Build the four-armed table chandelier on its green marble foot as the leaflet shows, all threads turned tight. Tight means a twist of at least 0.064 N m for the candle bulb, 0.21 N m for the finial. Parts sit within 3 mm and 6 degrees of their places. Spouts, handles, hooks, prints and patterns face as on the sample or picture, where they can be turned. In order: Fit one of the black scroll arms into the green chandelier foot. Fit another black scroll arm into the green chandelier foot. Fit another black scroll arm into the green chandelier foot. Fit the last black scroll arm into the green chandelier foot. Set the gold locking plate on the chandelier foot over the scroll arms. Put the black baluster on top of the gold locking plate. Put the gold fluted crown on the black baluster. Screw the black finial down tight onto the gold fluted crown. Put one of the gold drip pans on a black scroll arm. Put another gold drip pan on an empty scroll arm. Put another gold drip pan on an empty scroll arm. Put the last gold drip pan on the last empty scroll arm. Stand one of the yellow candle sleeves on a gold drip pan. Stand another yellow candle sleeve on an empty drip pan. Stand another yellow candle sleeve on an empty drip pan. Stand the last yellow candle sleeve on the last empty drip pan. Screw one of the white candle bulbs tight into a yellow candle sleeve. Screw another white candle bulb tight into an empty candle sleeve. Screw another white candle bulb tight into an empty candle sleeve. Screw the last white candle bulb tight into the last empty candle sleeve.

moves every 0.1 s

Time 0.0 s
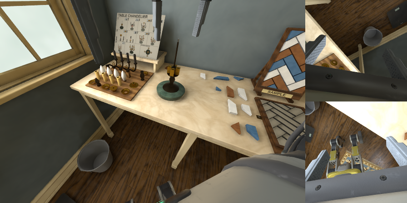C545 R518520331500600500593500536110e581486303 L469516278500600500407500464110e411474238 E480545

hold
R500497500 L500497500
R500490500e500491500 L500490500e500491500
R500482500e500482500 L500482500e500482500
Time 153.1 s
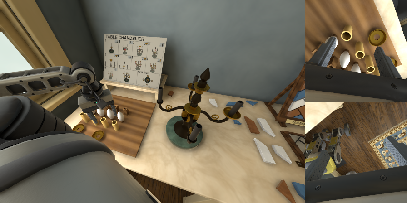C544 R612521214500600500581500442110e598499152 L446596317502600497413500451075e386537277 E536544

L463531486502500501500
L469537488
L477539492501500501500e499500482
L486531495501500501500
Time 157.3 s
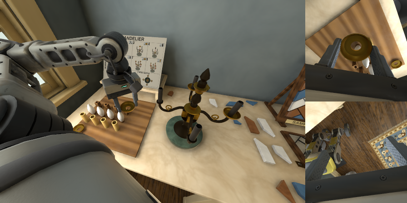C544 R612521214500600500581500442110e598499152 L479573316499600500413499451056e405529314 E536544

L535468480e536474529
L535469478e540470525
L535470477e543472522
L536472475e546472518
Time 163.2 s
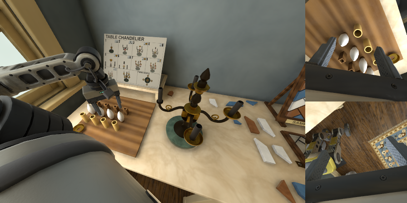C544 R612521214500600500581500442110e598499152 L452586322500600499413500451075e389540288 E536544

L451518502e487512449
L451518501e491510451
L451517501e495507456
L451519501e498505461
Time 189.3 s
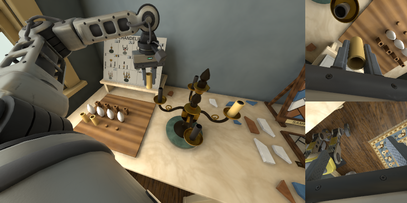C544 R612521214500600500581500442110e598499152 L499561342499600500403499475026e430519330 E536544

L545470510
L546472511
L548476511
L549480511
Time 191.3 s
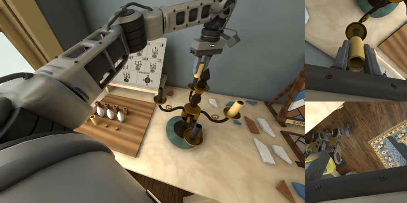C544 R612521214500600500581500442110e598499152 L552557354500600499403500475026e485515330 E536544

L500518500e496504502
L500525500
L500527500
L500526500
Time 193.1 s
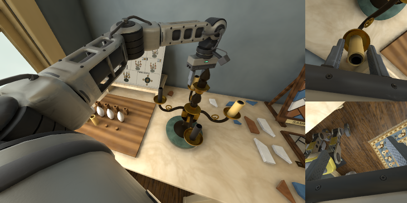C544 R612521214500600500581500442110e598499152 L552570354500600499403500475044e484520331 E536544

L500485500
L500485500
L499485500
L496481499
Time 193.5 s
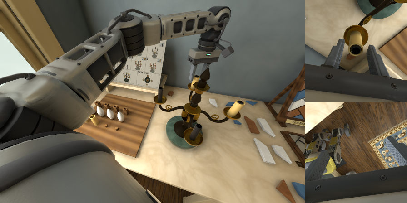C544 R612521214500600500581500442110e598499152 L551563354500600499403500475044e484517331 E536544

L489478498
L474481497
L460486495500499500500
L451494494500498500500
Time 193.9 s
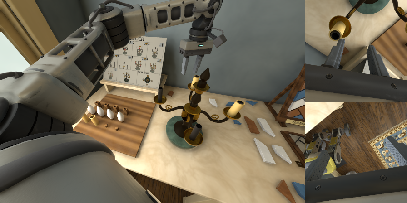C544 R612521214500600500581500442110e598499152 L538556352500600500403500474044e472513333 E536544

L449500493500497500500
L448506492499497500500
L448509492499497501500
L449512493500497501500
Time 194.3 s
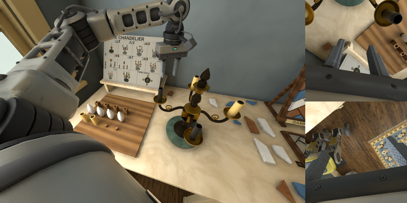C544 R612521214500600500581500442110e598499152 L518558349500600500405500470044e448516334 E536544

L450514493500497500500
L450516492499497500500
L450517492499497501500
L451519492500497501500
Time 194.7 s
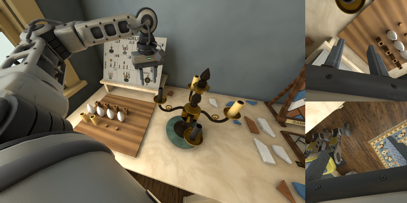C544 R612521214500600500581500442110e598499152 L493566345500600500406500465044e427522329 E536544

L452521492500497501500
L453522492500496500500
L453522492500496500500
L453522492499497501500
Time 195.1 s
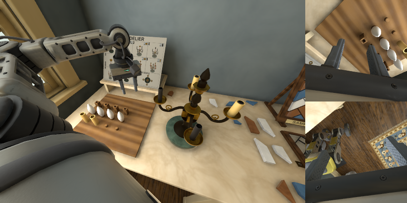C544 R612521214500600500581500442110e598499152 L472575341500600500408500460044e407529316 E536544

L453522492499497501500
L453522492500497500500
L453521492500497500500e473513457
L453521492500497501500
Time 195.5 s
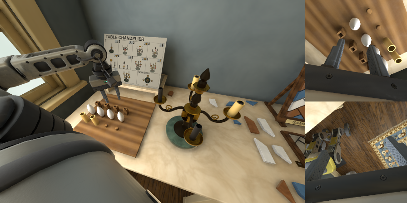C544 R612521214500600500581500442110e598499152 L454584337500600500410500457044e393534298 E536544

L454522492500497500500
L454523491500497500500
L454524492500497501500e487507458
L456526493500498501500
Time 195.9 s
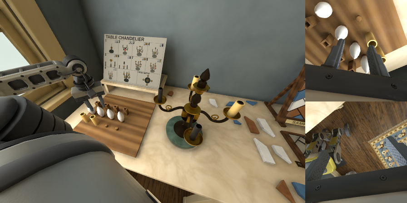C544 R612521214500600500581500442110e598499152 L431596333500600500412500452044e386538278 E536544

L461526494500498500500
L473522495
L486516497
L495509499
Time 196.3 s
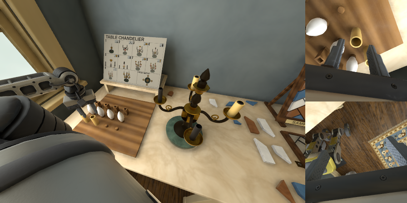C544 R612521214500600500581500442110e598499152 L421605331500600500413500451044e385538269 E536544

L499503500
hold
hold
L500505500
L500512500501500501500e501504502
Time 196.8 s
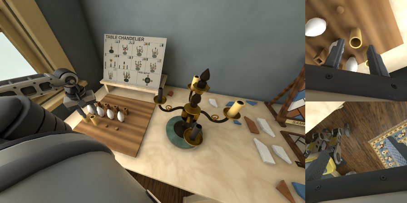C544 R612521214500600500581500442110e598499152 L420606331500600500413500451044e385538270 E536544

L500520501e500504502
L500524501e501502506
L500524500e501500507
L501520500e501501506
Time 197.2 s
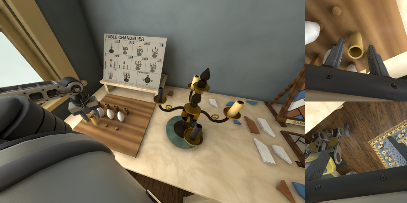C544 R612521214500600500581500442110e598499152 L421615331499600501413500451044e385539272 E536544

L500515500
L500511500
hold
L500501500
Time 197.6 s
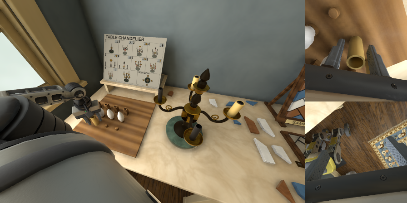C544 R612521214500600500581500442110e598499152 L421621331499600501413500451044e386540274 E536544

hold
hold
L500500500500500500477
hold
hold
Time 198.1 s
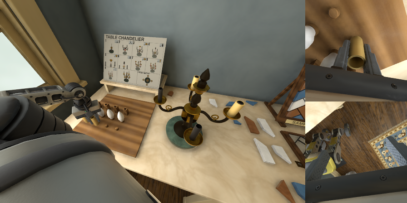C544 R612521214500600500581500442110e598499152 L421621331499600501413500451025e386540274 E536544

hold
hold
L500500500500500500495
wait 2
L500495500
L500490500
L500487500
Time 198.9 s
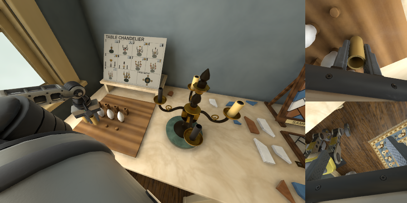C544 R612521214500600500581500442110e598499152 L420619331499600501413500451025e385539273 E536544

L501485500
L505481499e499501495
L511477497e500503497
L522472495
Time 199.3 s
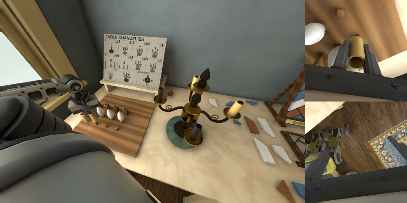C544 R612521214500600500581500442110e598499152 L423610331499600501413500451025e385539271 E536544

L533469493
L539469491
L540469490e505502522
L541470490
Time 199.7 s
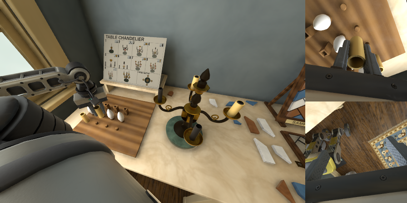C544 R612521214500600500581500442110e598499152 L439596327499600501413500451025e386539278 E536544

L542471490
L542472489
L542472488
L542471488
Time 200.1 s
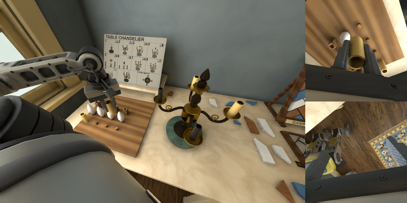C544 R612521214500600500581500442110e598499152 L458583322499600501413499451025e392536295 E536544

L542470488
L541470487
L540470486
L538469485
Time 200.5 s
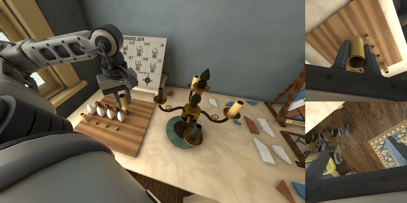C544 R612521214500600500581500442110e598499152 L476570317499600501413499451025e406528314 E536544

L537468484e539474530
L536468482e541470524
L537468480e543469520
L538471478e546470516
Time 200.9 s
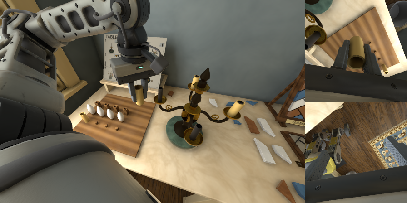C544 R612521214500600500581500442110e598499152 L492555309499600501413499451025e425515326 E536544

L539475477e546470511
L540479476
L542483475
L544488476
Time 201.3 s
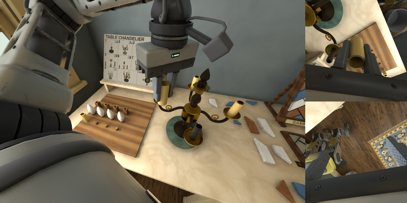C544 R612521214500600500581500442110e598499152 L508546300499600501413499451025e447502330 E536544

L545493476499500499500e551481494
L544501477e548486492
L540508479e544493491
L527513487
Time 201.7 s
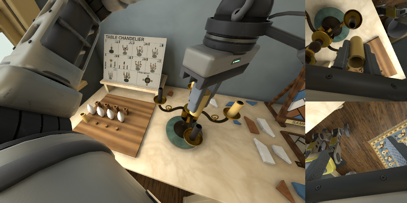C544 R612521214500600500581500442110e598499152 L530545289499600500413499451025e469496327 E536544

L513514494
L504510499
hold
hold
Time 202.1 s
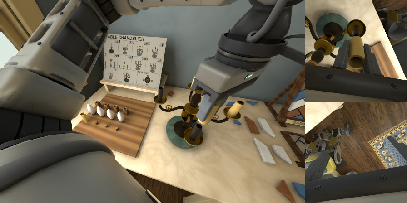C544 R612521214500600500581500442110e598499152 L533549287499600500413500451025e473497327 E536544

hold
L499506500
L499513500
L500516500
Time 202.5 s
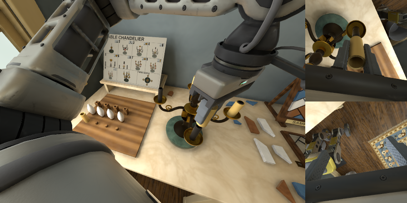C544 R612521214500600500581500442110e598499152 L533552287500600500413500451025e473499327 E536544

L500516500501500500500
L500515500
L499514500
L500518500
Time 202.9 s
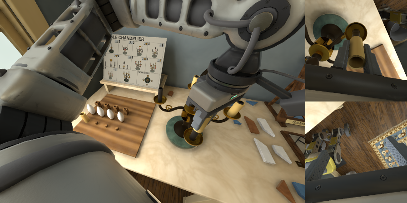C544 R612521214500600500581500442110e598499152 L533560287500600501413500451025e474501328 E536544

L500524500
L500527500
L500525500
L500519500e502506502
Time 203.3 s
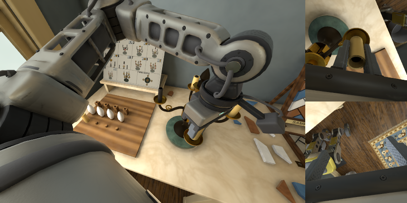C544 R612521214500600500581500442110e598499152 L533571287499600501413500451025e476507330 E536544

L500512500e501502501
L500505500
hold
hold
L500500500500500500519
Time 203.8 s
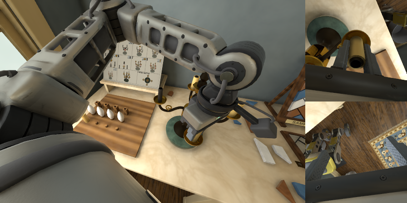C544 R612521214500600500581500442110e598499152 L533573287500600501413500451025e477507330 E536544

hold
hold
hold
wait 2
L500495500
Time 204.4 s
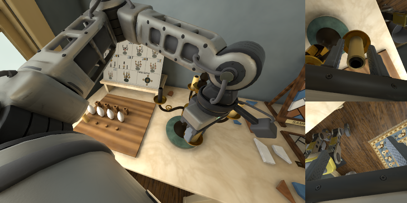C544 R612521214500600500581500442110e598499152 L533573287500600501413500451044e477507330 E536544

L500489500
L500486500
L500485500
L500485500
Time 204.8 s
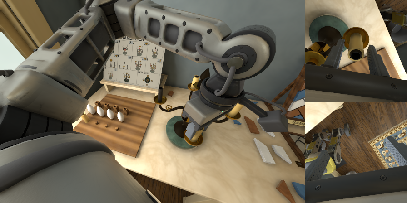C544 R612521214500600500581500442110e598499152 L533567287500600501413500451044e476505330 E536544

L499484501
L496478502
L491473505
L477477513
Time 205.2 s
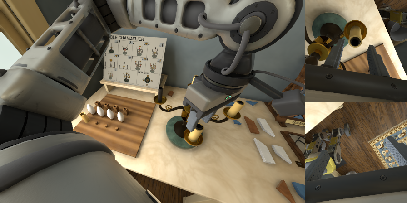C544 R612521214500600500581500442110e598499152 L531558288500600501413500451044e472501329 E536544

L463484520e453500506
L455494524e444507506
L453504525e442516504
L454511526e442521500
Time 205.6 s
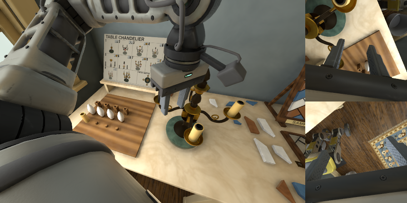C544 R612521214500600500581500442110e598499152 L513554298500600501413501451044e449505331 E536544

L454514526
L455516526
L455517526
L455518524
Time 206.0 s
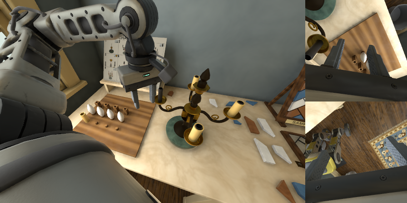C544 R612521214500600500581500442110e598499152 L492561309500600501413501451044e423517326 E536544

L454519522
L453520519
L453520517
L453520516
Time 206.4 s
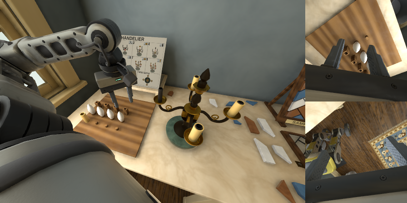C544 R612521214500600500581500442110e598499152 L471570318500600501413500451044e401530309 E536544

L452521515e467524451
L452521514500500500500e474523451
L452521514e481519453
L452521514e486513457
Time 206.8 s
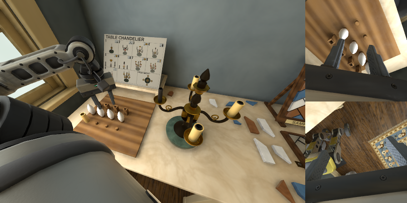C544 R612521214500600500581500442110e598500152 L450580324501600500413501451044e389540287 E536544

L452521514500500501500e489510461
L453521514e493508467
L453522514e496506473
L453524514e497504477
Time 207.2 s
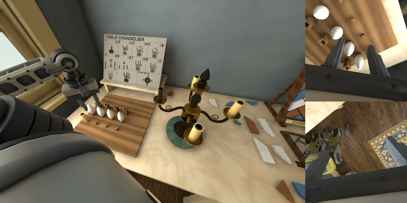C544 R612521214500600500581500442110e598500152 L431588328500600500413500451044e386544272 E536544

L454524514e498503482
L456525513e499501488
L460526511e500501494
L471522508e500502497
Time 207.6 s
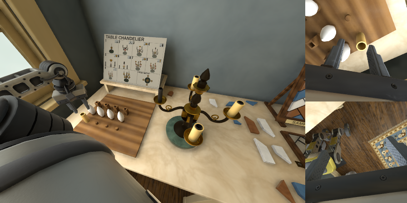C544 R612521214500600500581500442110e598499152 L409601334500600500413500451044e386545266 E536544

L484516505
L494508503
L499502501
hold
hold
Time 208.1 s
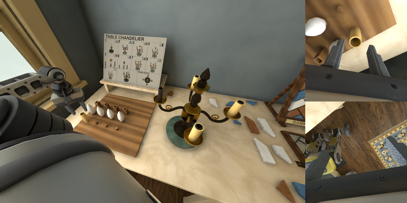C544 R612521214500600500581500442110e598499152 L405605335500600500413500451044e385545266 E536544

L500505500
L500512500
L500520500
L501525500e502506504
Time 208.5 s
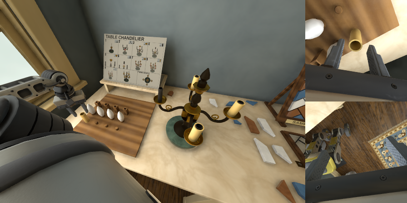C544 R612521214500600500581500442110e598499152 L404610335500600500413500451044e386545266 E536544

L501524500
L500520501
L500515500
L500511500
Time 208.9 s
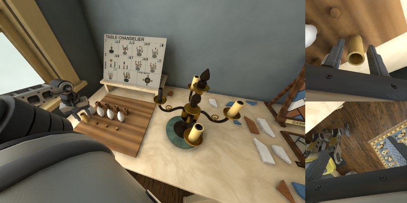C544 R612521214500600500581500442110e598500152 L405620335500600500413500451044e386547268 E536544

L500506500
hold
hold
L500499500500500500476
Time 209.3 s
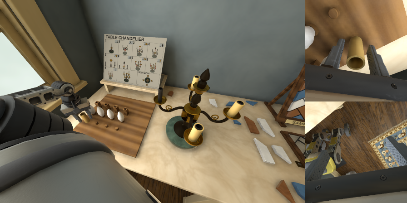C544 R612521214500600500581500442110e598500152 L405621335500600500413500451044e386547268 E536544

hold
hold
hold
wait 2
L500495500
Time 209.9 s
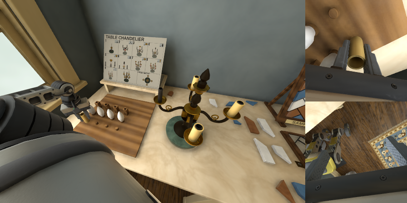C544 R612521214500600500581500442110e598499152 L405621335500600500413500451025e386547268 E536544

L500490500
L500487500e500501497
L501485500
L504482500
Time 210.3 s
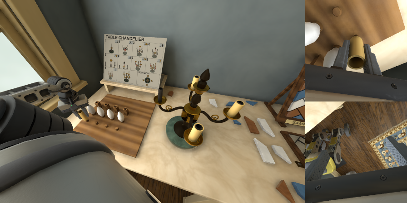C544 R612521214500600500581500442110e598500152 L405615335500600500413500451025e386547267 E536544

L509478499
L519472499e500499503
L529467498e501500508
L536466498
